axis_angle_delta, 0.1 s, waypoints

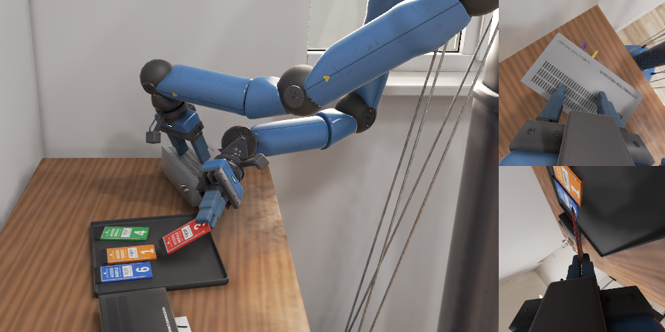R 511 179 76, 32 87 -36, -44 -20 -87, 6. L 537 -142 87, -32 -33 -89, -72 69 0, 60. Camera 524 1318 660, -7 -92 -38, -100 7 3

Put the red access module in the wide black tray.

right position: 0.5 -0.2 -0.4; rotation: 0.60 0.69 -0.40 1.5; gripper: 0.0
left position: 0.0 0.2 -2.0; rotation: 0.93 -0.27 0.25 0.4; gripper: 6.0
